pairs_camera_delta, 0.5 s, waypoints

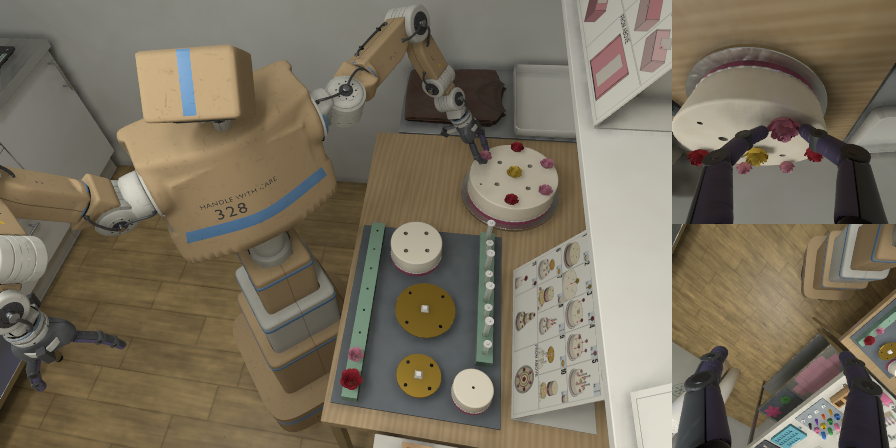R -461 252 916, 11 58 81, 87 -45 20, 126, tips 0 -74 146, 0 74 147. L 466 -219 1591, 59 58 55, 28 -80 54, 35, tips 0 25 146, 0 -26 146. Base. Camera 1322, -11 -58 -81

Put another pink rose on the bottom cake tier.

R: position x=+0 y=+0 z=+0 rotation rx=+0.0 ry=+0.0 rz=+0.0 | L: position x=+0 y=+0 z=+0 rotation rx=+0.1 ry=-0.1 rz=+0.0 grip=+11 thumb thumb_x=+0 thumb_y=+6 thumb_z=+0 index index_x=+0 index_y=-6 index_z=+0 | base forward=+0 left=+0 turn_left=+0.0
